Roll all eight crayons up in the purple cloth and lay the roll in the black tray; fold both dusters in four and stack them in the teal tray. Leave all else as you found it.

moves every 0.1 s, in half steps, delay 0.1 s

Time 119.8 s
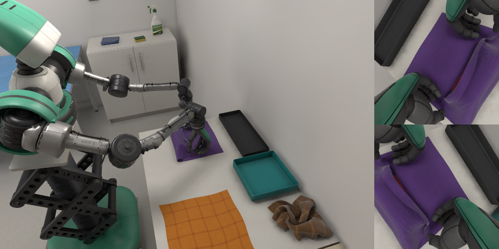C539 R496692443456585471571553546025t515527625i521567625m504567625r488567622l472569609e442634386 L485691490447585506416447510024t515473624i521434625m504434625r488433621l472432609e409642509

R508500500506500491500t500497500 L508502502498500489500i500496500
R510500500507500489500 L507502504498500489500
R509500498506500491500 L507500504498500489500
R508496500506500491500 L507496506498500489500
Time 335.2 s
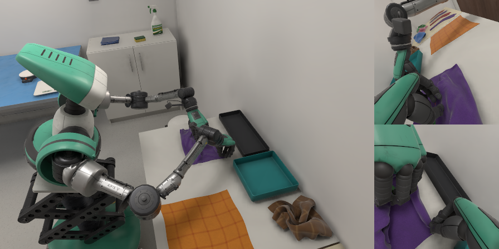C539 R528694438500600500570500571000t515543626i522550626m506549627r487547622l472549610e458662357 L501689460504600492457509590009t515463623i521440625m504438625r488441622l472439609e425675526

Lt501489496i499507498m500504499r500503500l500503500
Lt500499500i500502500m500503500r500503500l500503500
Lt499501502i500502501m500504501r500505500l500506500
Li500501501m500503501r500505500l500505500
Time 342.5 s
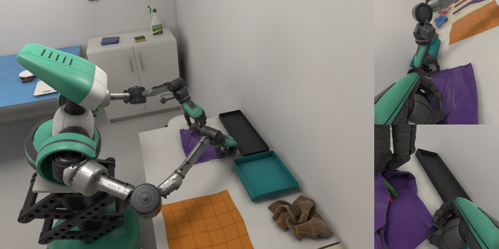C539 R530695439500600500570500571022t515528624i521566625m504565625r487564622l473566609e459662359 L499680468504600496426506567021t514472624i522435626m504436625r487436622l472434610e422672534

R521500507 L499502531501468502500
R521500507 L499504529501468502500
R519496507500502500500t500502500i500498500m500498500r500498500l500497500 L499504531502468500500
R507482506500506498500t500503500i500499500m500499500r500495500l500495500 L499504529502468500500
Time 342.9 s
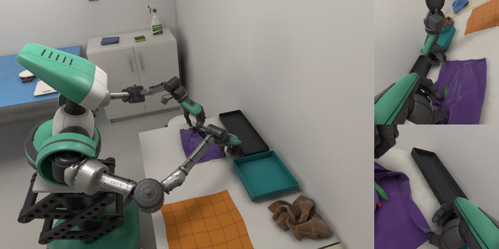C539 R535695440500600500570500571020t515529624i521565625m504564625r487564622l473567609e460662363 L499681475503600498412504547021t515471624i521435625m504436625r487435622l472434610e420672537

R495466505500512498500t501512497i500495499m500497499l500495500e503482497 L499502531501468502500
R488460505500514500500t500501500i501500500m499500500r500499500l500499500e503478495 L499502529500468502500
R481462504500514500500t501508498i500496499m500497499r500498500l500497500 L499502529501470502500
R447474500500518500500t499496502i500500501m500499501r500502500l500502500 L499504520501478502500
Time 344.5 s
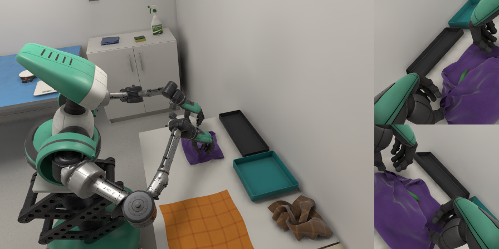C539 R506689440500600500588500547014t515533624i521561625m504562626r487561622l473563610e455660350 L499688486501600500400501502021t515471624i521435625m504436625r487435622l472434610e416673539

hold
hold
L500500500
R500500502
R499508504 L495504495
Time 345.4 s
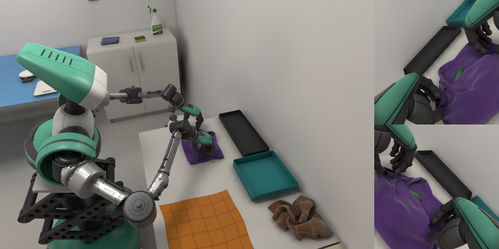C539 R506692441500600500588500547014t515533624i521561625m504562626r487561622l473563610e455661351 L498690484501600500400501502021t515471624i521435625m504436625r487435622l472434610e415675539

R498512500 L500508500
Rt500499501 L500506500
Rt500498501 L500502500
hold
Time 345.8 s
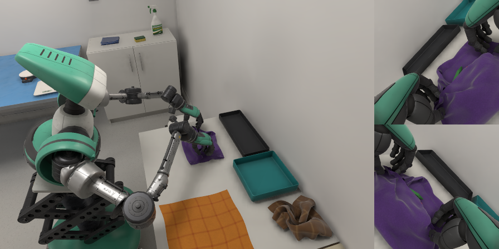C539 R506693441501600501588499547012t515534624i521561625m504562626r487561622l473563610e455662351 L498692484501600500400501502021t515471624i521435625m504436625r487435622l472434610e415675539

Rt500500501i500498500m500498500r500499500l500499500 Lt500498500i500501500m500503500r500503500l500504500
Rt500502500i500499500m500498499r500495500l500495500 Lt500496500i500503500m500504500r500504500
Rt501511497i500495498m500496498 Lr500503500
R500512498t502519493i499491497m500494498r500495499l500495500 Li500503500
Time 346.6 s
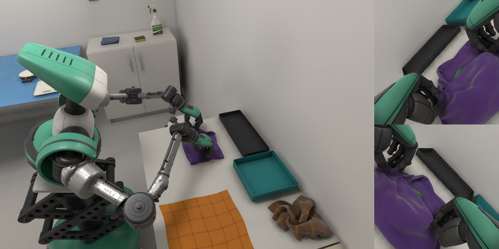C539 R506694440500600500588500547000t515547620i521556624m504555624r487555621l473557610e454662350 L498692484501600500400501502000t516457621i521443624m504443624r487443622l472441610e415676540

Rt501500500i500497499m500499500r500498500l500498500 Lt501489495i500507497m500503499l500502500
Rt502509496i499492497m501497499 Lt502486494i499509497m500504499
Rt503517492i499488495m501495498 Lt502485493i499511496m500505499r500502500l500502500
Rt500494504i500499502m500498502r501496500l500495500
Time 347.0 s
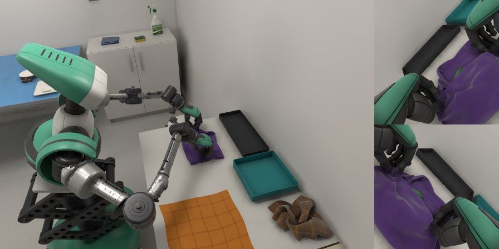C539 R506694440500600500588500547000t516547620i520556624m504554624r487553621l473555610e454662350 L498692484501600500400501502000t515454620i521443624m504445624r487445622l472443610e415675540

Rr500495500l500494500 Lt503484493i499512496m501506498r500502500l501502500
Rt500495503i501496500m500497501
Rt500501501i500493499m500495500r500497500 Lt503483492i499513495r500501500
Rt500504500i500494499m500494499 Lm500507497r500502500l500502500
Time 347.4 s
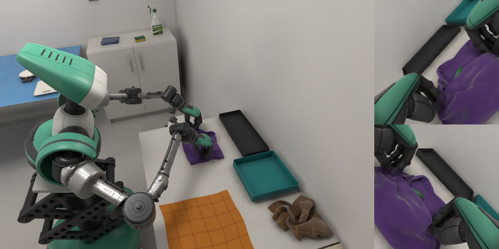C539 R506694440500600500588500547000t515542624i521554626m504551626r487548621l472549610e454662350 L498692484501600500400501502000t515454621i521443625m504445624r487447622l473445610e415675540

Ri500494499m500496500
Rt500506499i500494498
Rt501511496i499493497m500497498
Rt502522491i498488495m501493496 Lt503482492
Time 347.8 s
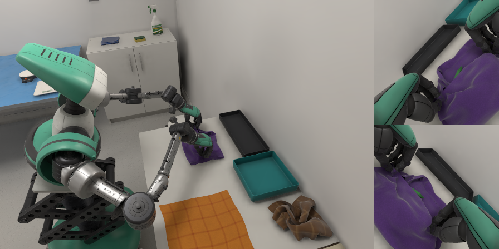C539 R506694440500600500588500547000t515541625i522551626m504548626r487547621l473549610e454662350 L498692484501600500400501502000t515454621i520443625m503446624r487449622l473447610e415675540

Rt504530485i498483493m501491495 Li500514495
hold
Ri499482492
Lt503482491m501508497r500501500l500501500
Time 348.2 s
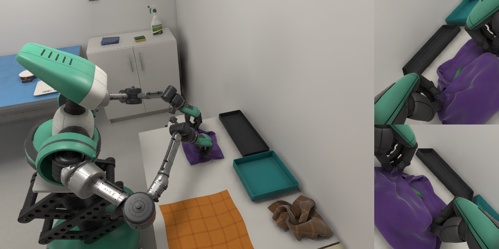C539 R506694440500600500588500547000t514545624i520552626m504548626r487547621l473549610e454662350 L498692484501600500400501502000t515453621i522443625m503445625r487449622l473447610e415675540

hold
Rt504526487
Li498514494
R500498500 Lm501508496
R499488498 L496490501
R496478493 L493480503
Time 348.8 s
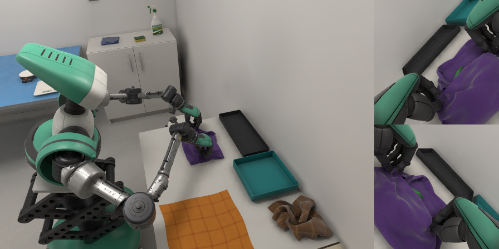C539 R506694440500600500588500547000t514546624i521551626m504548626r487547621l473549610e454662350 L498692484501600500400501502000t515453621i522443625m504446625r487450622l472448610e415675540

R494474490 L491474504
R492474490e500482492 L489476504
R489470487 L485476503
R485470484 L481474504
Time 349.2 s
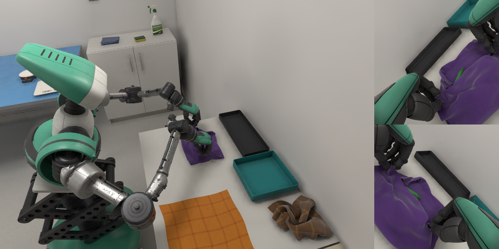C539 R505690439500600500588500547000t514546624i521551626m504548626r487547621l473549610e454660349 L497688485501600500400501502000t515453621i521443625m504446625r487450622l472448610e415674540

R483470484t501498500i499498499m500503499r500504500l500504500 L478470505
R483470484 L478472505e495486513
R490480489t501505499i499495498m500500499r500503500 L485484503
Rt502519492i499488495m500496498
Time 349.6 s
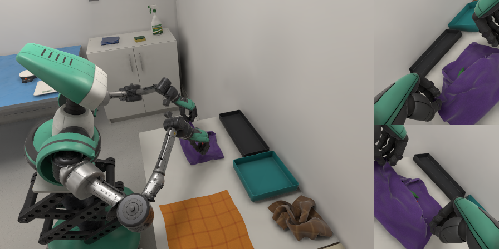C539 R502682435501600500588499547000t515543624i521552626m504550625r487550621l473552610e453657346 L492682486501600500400501502000t515453621i521443625m504446625r487450622l472448610e414672542

Rt501512496i500492497m500497499 L500500500500500502500
R500500500t501501499i500497499m500500499
Rm500500499
Rt500500499m500499500
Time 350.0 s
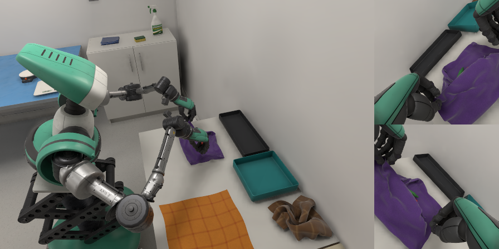C539 R502682435500600500588500547000t514546624i522552626m504550625r487551621l473553610e453657345 L491681486500600500400500502000t515453621i521443625m504446625r487450622l472448610e414671543

Rt500503499i500497499m500499500
Rt500502499
R503502503500504500500t500496500i500503500m500506500r500506501l499505500
R504506507500506498500t500485501i500513501m500513501r500512501l498512500
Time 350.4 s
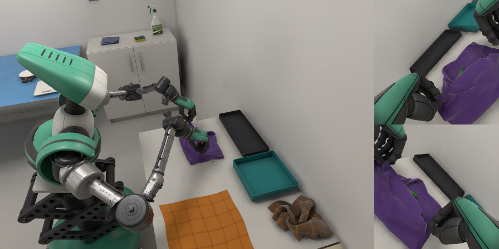C539 R502682435500600500588500547000t514543624i522552626m504550625r487551621l473553610e453657345 L491681486500600500400500502000t515453621i521443625m504446625r487450622l472448610e414671543

R506506510500508498500t500480501i501514500m500517502r500515500l500514500
R506506510500508498500t500483500i500516500m500515500l501514500
R506506508500508498500i499509499r500509500
R504506507500508498500t500497499l500505499
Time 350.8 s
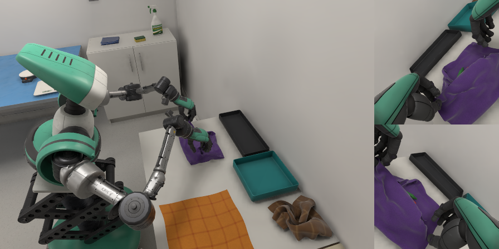C539 R503683437502600501591498542029t514524624i522569626m504568626r487566622l472569610e454658347 L491681486500600500400500502000t515453621i521443625m504446625r487450622l472448610e414671543

R504506507500508498500t501500500
R506508508501508496500i500499500l500501500
R508514510i500499500
R508520510
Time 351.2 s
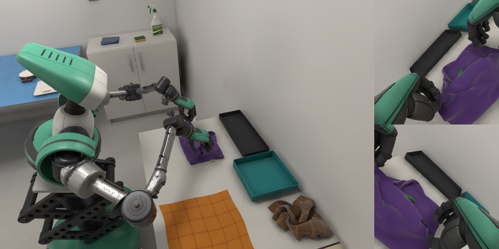C539 R505685438504600501593496536033t515523624i521570626m504570625r487570622l472573609e455659350 L491681486500600500400500502000t515453621i521443625m504446625r487450622l472448610e414671543

R508524510
R508524510
R505530505
R502532500
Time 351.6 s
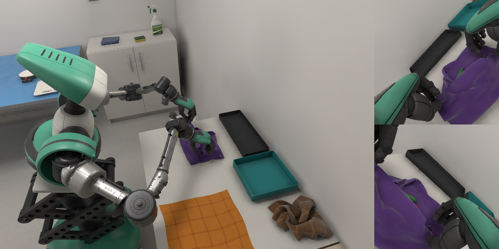C539 R507691441503600501593496536032t515523624i521570625m504570625r487571622l472573609e456661352 L491681486500600500400500502000t515453621i521443625m504446625r487450622l472448610e414671543

R500522500
R498518500
R500508500
R500504500
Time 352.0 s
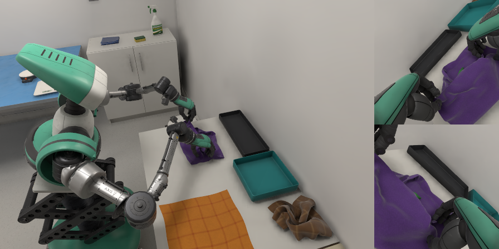C539 R507695441503600501593496536032t515523624i521570625m504570625r487571622l472573609e455663351 L491681486500600500400500502000t515453621i521443625m504446625r487450622l472448610e414671543

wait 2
Ri500499500r500498500
Rr500496500l500496500
Rt501511498i500494498m500497499r500494500l500494500
Rt502521494i499489497m500494498
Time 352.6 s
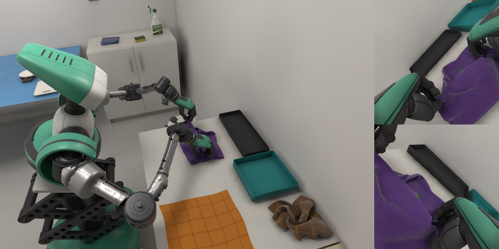C539 R507696441504600501593496536032t515523624i521569625m504570625r487569622l472572609e455663351 L491681486500600500400500502000t515453621i521443625m504446625r487450622l472448610e414671543

Rt503527491i499486496m501492498l500497500
Rt502520493i499489497m501494498r500498500l500497500
Rt502510497i500491498m500497500r500498500
Rt501501501i500494499r500497500l500497500
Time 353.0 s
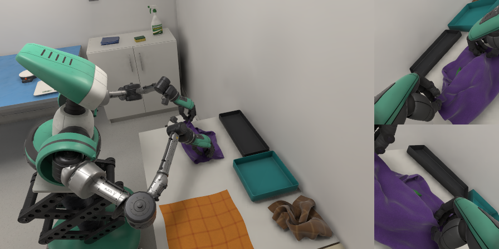C539 R507695441504600501593496536004t516543619i520562623m504563623r487564622l472566609e455663351 L491681486500600500400500502000t515453621i521443625m504446625r487450622l472448610e414671543

Rm500499501r500496500l500496500
Rt500500501i500495499m500498500r500496500
Rt500498502i500498501m500498501r500497500l500497500
Ri500498500r500497500l500498500
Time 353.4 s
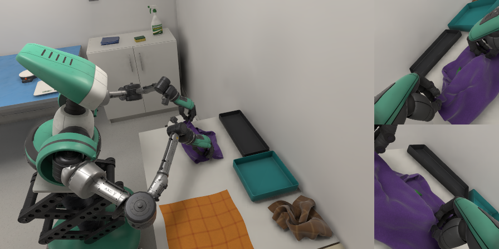C539 R507696441504600501593496536001t516544620i521558623m504561624r487560622l472562609e455663351 L491681486500600500400500502000t515453621i521443625m504446625r487450622l472448610e414671543

Rt500500501i500497500m500498501l500497500
Rt500502500i500496499m500497500r500497499l500497500
Rt500503499l500497500
Ri500496499m500498499r500497500
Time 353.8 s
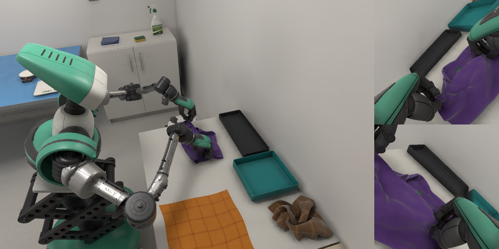C539 R507696441504600501593496536000t516542621i521556624m504559625r487557622l472558609e455663351 L491681486500600500400500502000t515453621i521443625m504446625r487450622l472448610e414671543

Rt500504499l500498500
hold
Rm500499500
Ri500495499r500499500
Rm500499500l500499500
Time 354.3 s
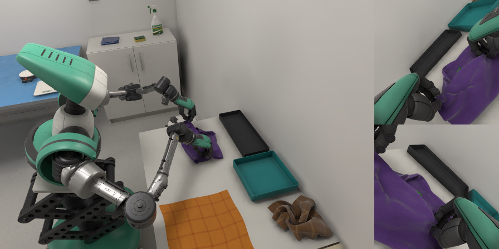C539 R507696441504600501593496536000t516543622i521556624m504557624r487554622l472556609e455663351 L491681486500600500400500502000t515453621i521443625m504446625r487450622l472448610e414671543

Rt501504499m500499500
Ri499495498m500499500r500499500
R499492498t501505498m500499500l500499500
R497480495i499494498m500499500
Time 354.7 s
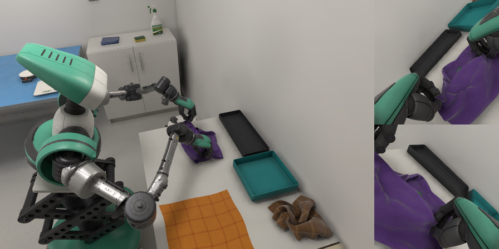C539 R507695441504600501593496536000t515543622i521556625m504555624r487553622l472555609e455663351 L491681486500600500400500502000t515453621i521443625m504446625r487450622l472448610e414671543

R495470495
R493468494e501482494 L498498500
R490466491500496502500 L496496501
R487462487499490504500t501506498r500499500 L494494501
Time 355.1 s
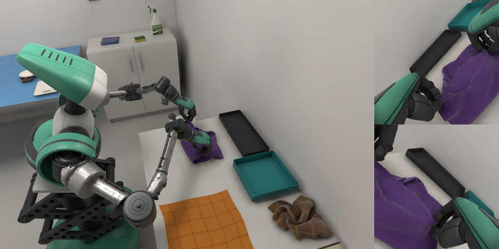C539 R506689439504600501593496537000t515542622i521555625m504555624r487552622l472554609e455661350 L491681486500600500400500502000t515453621i521443625m504446625r487450622l472448610e414671543

R483462484499488506500 L492494498
R479464483499486504500 L488492497
R477468484499486504500 L484488498500502500500
R475474486498490501500 L478484497500506500500
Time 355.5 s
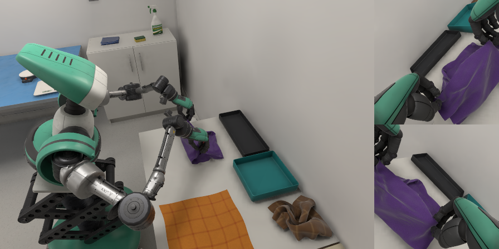C539 R502682436501600501590499544000t515542622i521555625m504554624r487551622l472554609e454657347 L489680486500600500400500502000t515453621i521443625m504446625r487450622l472448610e414671543

R472476487500492500500 L474482496500508500500
R472480487500490500500 L470482495500508500500
R472482489500490502500 L470482495500508500500
R472482489500492502500 L470480495500508500500
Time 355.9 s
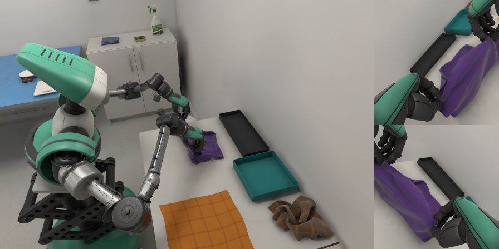C539 R496677433500600500586500552000t515543622i521555625m504554624r487551622l472554609e451656343 L483676485501600500400501508000t515453621i521443625m504446625r487450622l472448610e412670545

R480486491500494500500 L478486497i499515494
R491492496 L490494498
hold
R500500500
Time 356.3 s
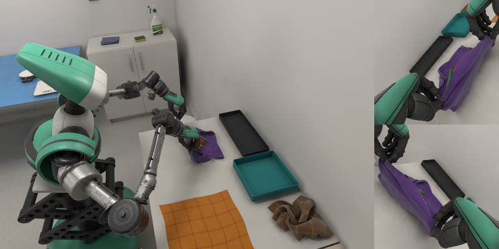C539 R492675432500600500584500555000t515543622i521555625m504554624r487551622l472554609e450655341 L479674484501600500401501511000t516453621i522444625m504446625r487450622l472448610e411670546

hold
hold
hold
R490504498500492500500 L482500496500514502500
R480508497500484500500 L465504492501526502500
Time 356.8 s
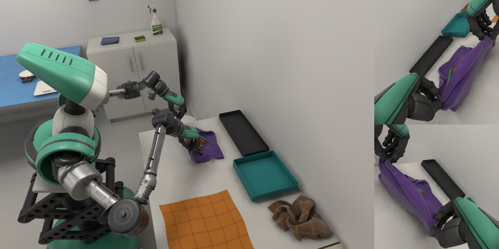C539 R492675432500600500583500555000t515543622i521555625m504554624r487551622l472554609e450655341 L479674484500600500401500512000t516453621i522444625m504446625r487450622l472448610e412670546

R476508496500482500500 L457504490501530502500
R476508496500482500500 L457504490501532502500
R477512494500482500500 L459508490499532504500
R474516496500482500500 L457514490501530504500
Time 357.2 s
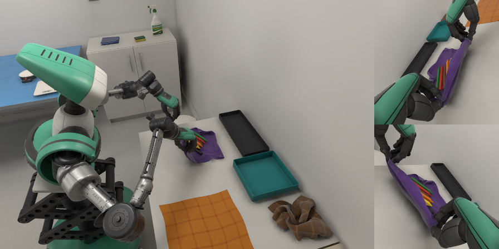C539 R487677431500600500575500566000t515543622i521555625m504554624r487551622l472554609e447655337 L470675482499600501406499535000t516453621i522444625m504446625r487450622l472448610e407671549

R474522496500482500500 L453520489503532505500
R472526496500484500500 L450526486503534507500
R470532495500486502500e478498478 L450534486503534507500
R472534496501488502500 L452536487503532505500
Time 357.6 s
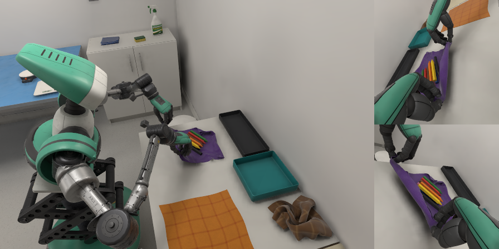C539 R481682430501600500566500575000t515543622i521555625m504554624r487551622l472554609e443656333 L460680479496600503418494557000t516453621i522444625m504446625r487450622l472448610e402673551

R476532496502490500500t501507498i500493498m500499500 L458536488503524503500
R480530497500494500500t501506498i500494498 L463534489501516502500
R482526496500496500500l500499500 L469532493500512502500
R484526496500496500500i499493497r500499500 L475532494500510502500
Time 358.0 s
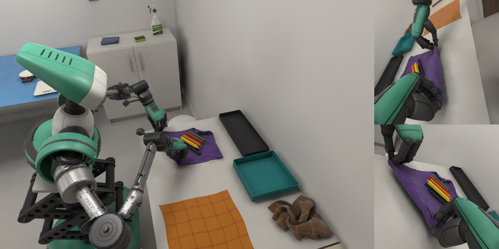C539 R476689430500600500561500579000t515543622i521556625m504554624r487551622l472554609e439656330 L451688477494600506428492569000t516453621i523444625m504446625r487450622l472448610e395676553

R488524497 L479530495500506500500
R490522498 L484526496
R494512499 L490514498
L496504499
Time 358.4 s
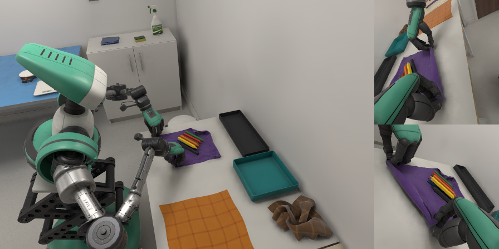C539 R474695429500600500560500580000t515543622i521556625m504554624r487550622l472553609e437657328 L447694476495600506431492572000t516453621i523444625m504446625r487450622l472448610e390677555

hold
R500500500
hold
Ri500493498
Rt501501500i500497499m500503501r500504500l500503500 L500500500500502500500
R498500500t500492502i500504500m500508501r500508500l500509500
Rt500486502i500509500m500511501r500514500l500513500
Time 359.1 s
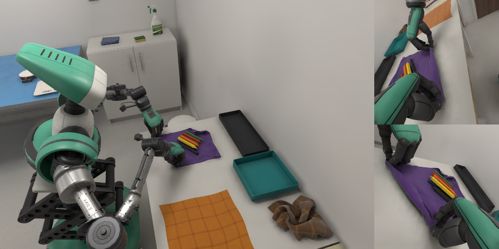C539 R474695429500600500560500580000t515543622i521556625m504554624r487551622l472554609e437657328 L447694476495600506431492572000t516453621i523444625m504446625r487450622l472448610e390677555

Rt500486502i500509500r500509499l500509500
Rr500508500l500507500
hold
Rt500499500
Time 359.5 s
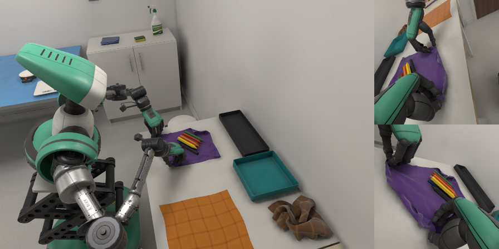C539 R473695429500600500560500580021t515529624i521565625m504565625r487564621l472566610e436657328 L447694476494600506432492572000t516453621i522444625m504446625r487450622l472448610e390677555

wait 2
R498500500
hold
R498500500
R498500500
Rt500498500i500502500m500502500r500502500l500502500
R499490498
R499480498
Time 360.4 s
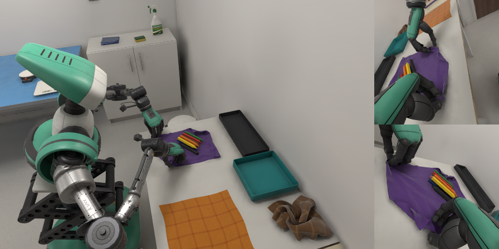C539 R473695429500600500560500580023t515528624i521566625m504565625r487567622l472568610e436657328 L447694476494600506432492572000t516453621i522444625m504446625r487450622l472448610e390677555

R499474498
R500474500
R500476498
R500476498
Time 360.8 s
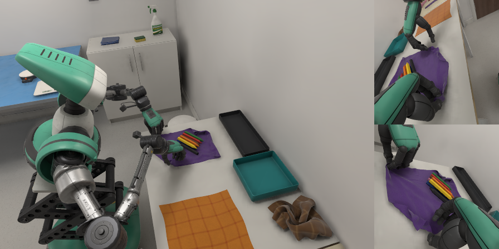C539 R473691428500600500560500580026t515526624i521567625m504567625r487568622l472570609e437656328 L447694476494600506432492572000t516453621i522444625m504446625r487450622l472448610e390677555

hold
hold
hold
Lt502485493i498512495m501506497r500499500l500499500
R498498500 Lt501498498i498504498m500499499r500493500l500494500
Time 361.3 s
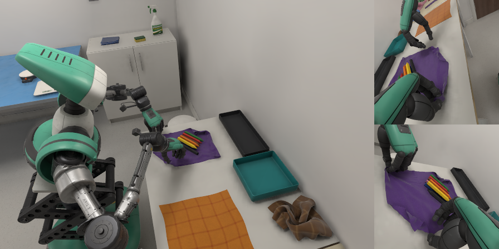C539 R473687428500600500560500580026t515526624i521568625m504567625r487568622l472570609e437655328 L447694476494600506432492572000t516453621i522444625m504446625r487450622l472448610e390677555

Lt499513502i499494500m500491500r500488500l499488500
Lt499518503i499491500m500489500r500486500l500487500
Lt500519504i499491501m500490501
Lt500510502i500495501l501495500
